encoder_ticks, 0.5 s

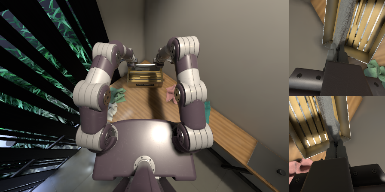R joints -8 60 -8 89 -1 14 -81, 627 -105 998, 43 6 -90, 90 -1 43, 6. L joints -10 43 27 66 0 19 -80, 625 91 997, 42 -7 -90, -91 -1 -42, 7. Torso joints 808. Base. Head 0 63. Camera -4 0 1664, 46 0 -89, 0 -100 0
1952,2726,1956,3060,2041,2209,1126,6,1937,2542,2356,2795,2046,2260,1132,7,808,0,0,2048,2050,2764

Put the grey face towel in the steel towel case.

1951,2707,1961,3087,2036,2192,1132,5,1935,2518,2367,2818,2041,2244,1138,0,808,49,0,2049,2050,2764
